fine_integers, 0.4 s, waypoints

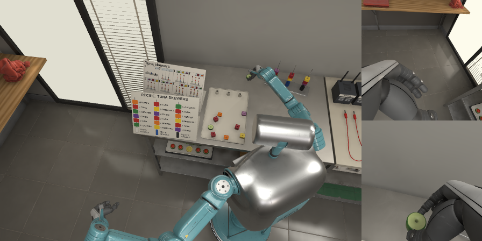R 635 -353 181, 35 28 -89, 62 -79 -1, 18, tips 15 23 124, 16 68 125, 7 44 63. L 218 684 340, 37 -64 -67, -52 -74 42, 36, tips 15 -21 125, 21 -72 126, 4 -72 125. Base. Camera -176 470 1433, 49 -19 -85, -45 -89 -6
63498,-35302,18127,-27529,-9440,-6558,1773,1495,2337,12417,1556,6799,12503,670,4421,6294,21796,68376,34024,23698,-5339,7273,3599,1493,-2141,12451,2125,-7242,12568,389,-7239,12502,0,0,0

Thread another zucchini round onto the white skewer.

60591,-50365,24564,-27538,-9439,-6547,268,1609,3477,12197,1634,5693,12269,671,4424,6284,21790,68375,33992,23704,-5338,7268,3598,1489,-2152,12452,2122,-7256,12569,461,-7286,12542,0,0,0
